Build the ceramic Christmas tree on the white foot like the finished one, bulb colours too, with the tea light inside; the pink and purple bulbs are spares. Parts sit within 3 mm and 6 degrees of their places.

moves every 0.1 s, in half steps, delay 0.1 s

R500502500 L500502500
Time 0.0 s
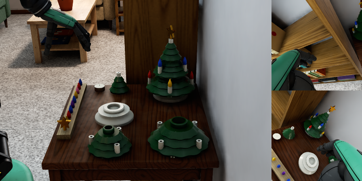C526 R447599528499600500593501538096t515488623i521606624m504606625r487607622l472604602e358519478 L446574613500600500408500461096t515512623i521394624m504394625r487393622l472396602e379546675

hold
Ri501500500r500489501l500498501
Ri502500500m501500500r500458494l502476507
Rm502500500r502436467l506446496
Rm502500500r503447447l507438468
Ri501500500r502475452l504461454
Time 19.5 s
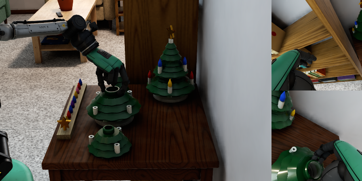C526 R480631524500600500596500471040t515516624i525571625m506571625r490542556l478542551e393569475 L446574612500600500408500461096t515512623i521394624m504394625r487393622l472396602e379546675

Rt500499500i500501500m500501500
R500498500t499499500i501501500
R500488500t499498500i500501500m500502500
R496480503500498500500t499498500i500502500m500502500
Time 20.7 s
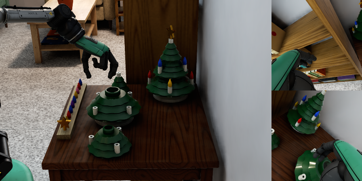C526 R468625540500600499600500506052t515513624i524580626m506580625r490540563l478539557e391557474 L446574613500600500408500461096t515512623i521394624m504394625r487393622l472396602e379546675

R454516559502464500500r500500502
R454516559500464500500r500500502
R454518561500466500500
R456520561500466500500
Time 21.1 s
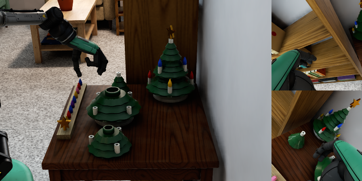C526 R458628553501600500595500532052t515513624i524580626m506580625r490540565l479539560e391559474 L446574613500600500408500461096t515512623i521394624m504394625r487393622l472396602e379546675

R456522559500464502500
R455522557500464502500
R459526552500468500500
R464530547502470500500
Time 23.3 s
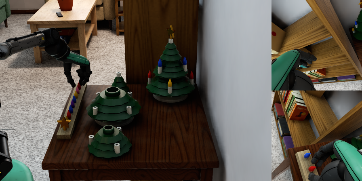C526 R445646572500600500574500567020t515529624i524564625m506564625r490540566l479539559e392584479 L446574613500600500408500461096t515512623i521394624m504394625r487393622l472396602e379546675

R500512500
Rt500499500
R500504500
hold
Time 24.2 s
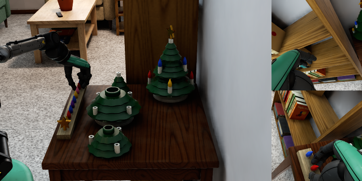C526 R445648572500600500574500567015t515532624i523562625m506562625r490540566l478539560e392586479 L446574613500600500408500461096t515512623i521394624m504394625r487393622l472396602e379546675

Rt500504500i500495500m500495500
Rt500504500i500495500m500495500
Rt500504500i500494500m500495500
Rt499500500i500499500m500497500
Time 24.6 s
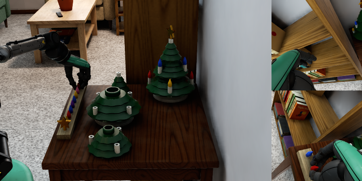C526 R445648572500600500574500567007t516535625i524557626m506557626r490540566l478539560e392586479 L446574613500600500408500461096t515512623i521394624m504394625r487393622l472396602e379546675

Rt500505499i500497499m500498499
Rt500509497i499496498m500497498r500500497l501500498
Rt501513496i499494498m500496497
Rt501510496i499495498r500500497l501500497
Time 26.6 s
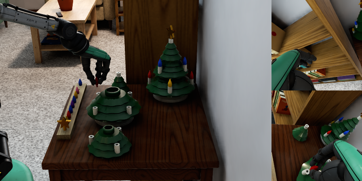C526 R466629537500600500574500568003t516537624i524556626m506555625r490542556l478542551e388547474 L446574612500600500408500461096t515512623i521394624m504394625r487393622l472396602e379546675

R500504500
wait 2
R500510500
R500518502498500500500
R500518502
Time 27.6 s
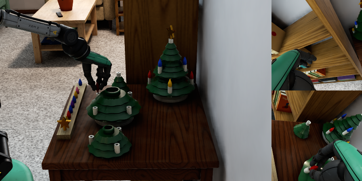C526 R467634537500600499574501568003t516537624i524556626m506555625r490542556l478542551e389551474 L446574612500600500408500461096t515512623i521394624m504394625r487393622l472396602e379546675

R500514500
hold
hold
hold
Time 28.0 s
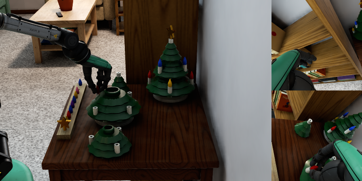C526 R467636537500600499574501568003t516537624i524556626m506555625r490542556l478542551e390552474 L446574612500600500408500461096t515512623i521394624m504394625r487393622l472396602e379546675

R500502500t500506498i499497499m500497499
R500504500t499500500i500499500m500499500
Rt500499500i500501500m500501500
R498500500t500499500i500502500m500502500
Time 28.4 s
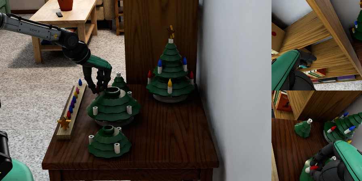C526 R467636537500600499574501568005t516536624i524556626m506555626r490542556l478542551e390552474 L446574613500600500408500461096t515512623i521394624m504394625r487393622l472396602e379546675

R498492500t500498500i500503500m500503500
R500482502t500497500i500503500m500503500
R500468500t500492500i500508500m500510500r500500503l501498502
R495458497t500494500m500508500r500499504l500499503
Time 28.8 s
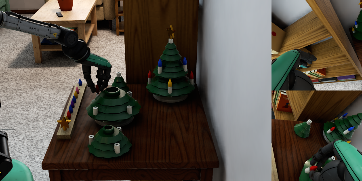C526 R467634537500600499574501568010t516534625i524559626m506558626r490542556l478542551e389551474 L446574612500600500408500461096t515512623i521394624m504394625r487393622l472396602e379546675

R482462486i499505500r500498507l501498506
R468476472t499499500l500499503
R452494456r500500504l501498504
R442512445500502500500r500500502l501499503
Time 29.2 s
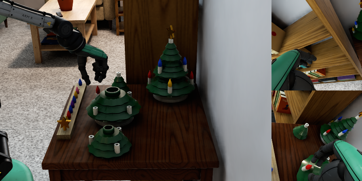C526 R463626534500600499574501568023t516528625i524566626m506566626r490541562l478540556e385540474 L446574613500600500408500461096t515512623i521394624m504394625r487393622l472396602e379546675

R439524440r500500502
R442532443
R451536454r500500502l500500501
R463538465502500502500
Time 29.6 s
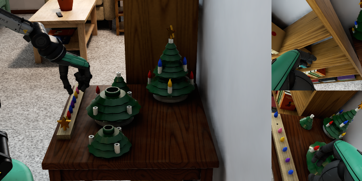C526 R451630522501600499574500567023t515528625i523566626m506566626r490541565l479539559e374533473 L446574613500600500408500461096t515512623i521394624m504394625r487393622l472396602e379546675

R479534481
R491528491
R498518498
hold
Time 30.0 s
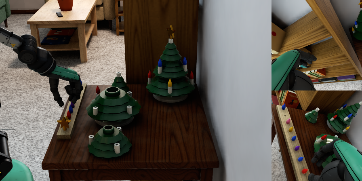C526 R445637517500600501574500567023t515528625i523566626m506566626r490541566l479539559e370537471 L446574612500600500408500461096t515512623i521394624m504394625r487393622l472396602e379546675

hold
hold
R498514500
R497528505498498500500
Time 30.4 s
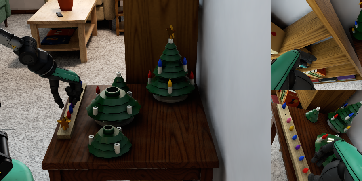C526 R445637517500600500574500567023t515528625i523566626m506566626r490541566l479539559e370537471 L446574613500600500408500461096t515512623i521394624m504394625r487393622l472396602e379546675

R497536505
R498534502
R500530500
R500526500
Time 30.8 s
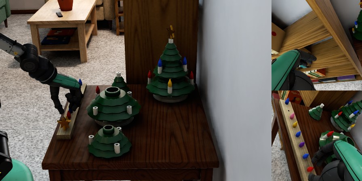C526 R445644518500600499574501568023t515528625i523566626m506566626r490541566l479539559e374539471 L446574613500600500408500461096t515512623i521394624m504394625r487393622l472396602e379546675

R500520500
R500514500
R500506500
hold
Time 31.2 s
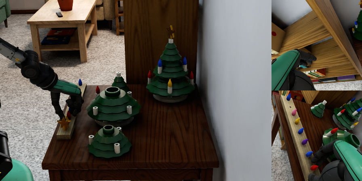C526 R445648518500600499574501568023t515528625i523566626m506566626r490541566l479539559e376542471 L446574612500600500408500461096t515512623i521394624m504394625r487393622l472396602e379546675

hold
hold
Rt500506500i500494500m500494500
hold
Rt500506500i500493500m500494500
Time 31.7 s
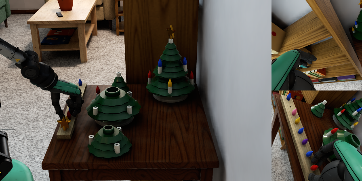C526 R445648518500600499574501568018t515530625i524563626m506563626r490541566l479539559e376541471 L446574612500600500408500461096t515512623i521394624m504394625r487393622l472396602e379546675

Rt500506499i500493499m500494499
Rt500505500i500493500m500494500
Rt500505500i500494500m500494500
Rt500502499i500498499m500499499
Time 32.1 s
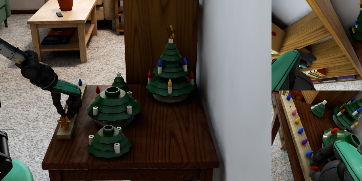C526 R445648518500600499574501568006t515535625i524556626m506557626r490541566l479539559e376541471 L446574613500600500408500461096t515512623i521394624m504394625r487393622l472396602e379546675

Rt501506498i499497498m500498498r500500498l500500499
Rt501511495i498496497m500496496r500500497l501500497
Rt502512496
R500498500i499493498m500494498r500500497l501501497
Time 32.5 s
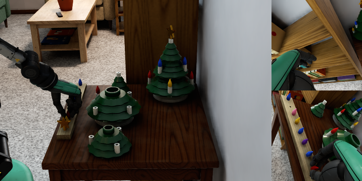C526 R445648518500600499574501568005t515537624i524556625m506557625r490541564l479539558e376541471 L446574612500600500408500461096t515512623i521394624m504394625r487393622l472396602e379546675

R500488500t501510497r500500497l501501497
R504472497
R511456492m499494497r500500497l500500498e478476501
R530450480l500500498
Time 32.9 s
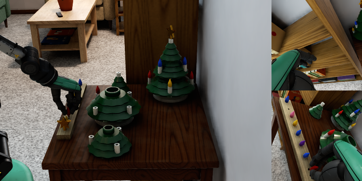C526 R445643517500600499574501568004t515537624i524555626m507556626r490540561l479540555e374540471 L446574612500600500408500461096t515512623i521394624m504394625r487393622l472396602e379546675

R551454463500502500500
R570464454t501511497i498495498r500501497l500501498
R583472454
R590476464 L500502500
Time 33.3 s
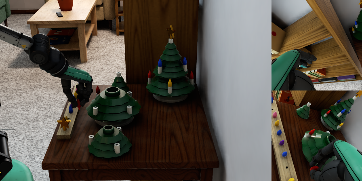C526 R457634509500600500574500567004t515537624i524555626m506556625r490541558l479540552e373541470 L446574612500600500408500461096t515512623i521394624m504394625r487393622l472396602e379546675

R594476481
R595478501i499494498r500501499l500501499
R593480518500500498500
R584486525
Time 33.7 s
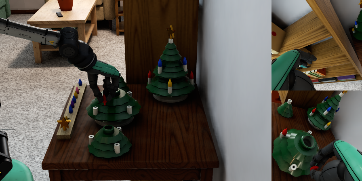C526 R478629507499600500574501567004t515537624i524555626m506556625r490542557l478541551e383552471 L446574613500600500408500461096t515512623i521394624m504394625r487393622l472396602e379545675

R572496525
R551508519
R528516510
R511516505
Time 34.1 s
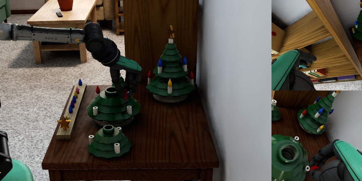C526 R491628511500600500574500568003t515537624i524555626m506556625r490542556l478542551e394565475 L446574613500600500408500461096t515512623i521394624m504394625r487393622l472396602e379545675

R502510502
hold
hold
hold
R501508504496500501500
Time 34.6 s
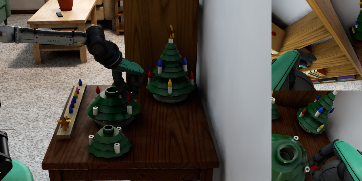C526 R492630512500600500574500568003t515537624i524555626m506556625r490542556l478542551e395566476 L446574613500600500408500461096t515512623i521394624m504394625r487393622l472396602e379545675

R501514508492500501500
R501518508
R500516502
R500516498
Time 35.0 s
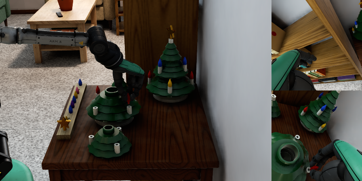C526 R492632513500600496574503568003t515537624i524555626m506556625r490542556l478542551e396568477 L446574613500600500408500461096t515512623i521394624m504394625r487393622l472396602e379545675

R500514500
R500514500
R500514500
R498510500
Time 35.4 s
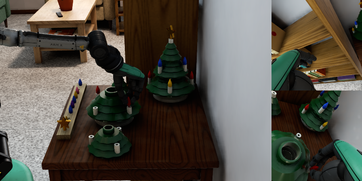C526 R492635513500600496574503567003t515537624i524555626m506556625r490542556l478542551e397569477 L446574612500600500408500461096t515512623i521394624m504394625r487393622l472396602e379545675

Ri498493497r500501499
hold
hold
R500504500t500505498i499497499m500497499
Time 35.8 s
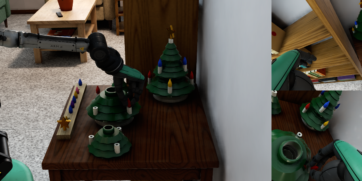C526 R492636513500600496574503568003t515537624i524555625m506556625r490543556l478542551e397569478 L446574613500600500408500461096t515512623i521394624m504394625r487393622l472396602e379545675

Rt500501500i500500501m500500501r500499500
Rt500499500i500501500m500501500
R500500500t500499500i500502500m500502500
R500490500t500498500i500502499m500502499
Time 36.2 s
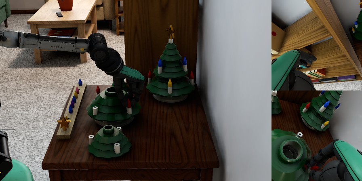C526 R492636513500600496574503568006t515536624i524556626m506557626r490542556l478542551e397569478 L446574613500600500408500461096t515512623i521394624m504394625r487393622l472396602e379545675

R498478500t500497500i500503500m500503500
R494464501498502500500t500492500i500510500m500508500r500498502l500499503
R488454498500504500500t500494500i500508500m500507500r500499506
R465458495502510500500r500499505l501498506
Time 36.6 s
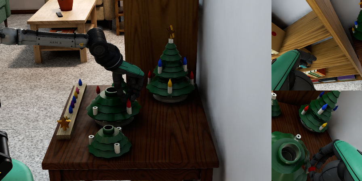C526 R492632513500600496574503567013t515532624i524560626m506561626r490542556l478541551e396567477 L446574612500600500408500461096t515512623i521394624m504394625r487393622l472396602e379545675

R437472495502514500500t500498500l500499504
R412490494502516500500r500500502l500500503
R400502491502516500500r500500502l500500502e422414478
R396510492504518501500
